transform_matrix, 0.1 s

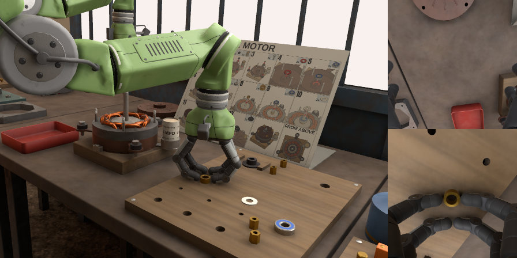R 441 -184 -3, 0 0 -100, -72 69 0, 21, tips 18 -19 130, 18 18 130, -18 8 131, -18 -8 131. L 472 300 124, 0 0 -100, 11 -99 0, 126, tips 19 87 139, 18 -86 139, -18 -86 139, -18 86 139. Base. Camera 40 -710 307, 54 78 -30, 83 -55 6
right matrix: -0.693 -0.721 0.002 0.441 -0.721 0.693 0.001 -0.184 -0.002 -0.001 -1.000 -0.003; gripper: 0.021; thumb: 0.018 -0.019 0.130; index: 0.018 0.018 0.130; middle: -0.018 0.008 0.131; ring: -0.018 -0.008 0.131
left matrix: 0.994 0.113 -0.001 0.472 0.113 -0.994 0.000 0.300 -0.001 -0.001 -1.000 0.124; gripper: 0.126; thumb: 0.019 0.087 0.139; index: 0.018 -0.086 0.139; middle: -0.018 -0.086 0.139; ring: -0.018 0.086 0.139
base: 0.000 0.000 0.000

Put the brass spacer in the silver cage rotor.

right matrix: -0.693 -0.721 0.001 0.441 -0.721 0.693 0.000 -0.185 -0.001 -0.001 -1.000 -0.004; gripper: 0.020; thumb: 0.018 -0.017 0.130; index: 0.018 0.017 0.130; middle: -0.018 0.005 0.130; ring: -0.018 -0.005 0.130
left matrix: 0.994 0.113 -0.002 0.472 0.113 -0.994 0.001 0.300 -0.002 -0.001 -1.000 0.124; thumb: 0.019 0.087 0.138; middle: -0.018 -0.086 0.140
